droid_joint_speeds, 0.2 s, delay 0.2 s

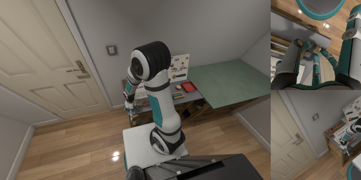R joints -21 27 135 0 21 -41, 384 122 23, -5 -2 -100, 47 88 -4, 35, tips 0 -25 147, 112 -36 130, 15 20 147, -15 21 146, -113 -37 129. Torso joints 640. Base. Camera 14 171 818, 59 -14 -80, -23 -97 0

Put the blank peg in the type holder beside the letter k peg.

[0.01, -0.05, 0.11, 0.08, -0.15, 0.89, 0.78, 0.000, 0.000, 0.000, 0.000, 0.000, 0.000, 0.000, 0.000, 0.000, 0.000, 0.000, 0.000, 0.000, 0.000, 0.000, 0.000, 0.000, 0.000, 0.00]
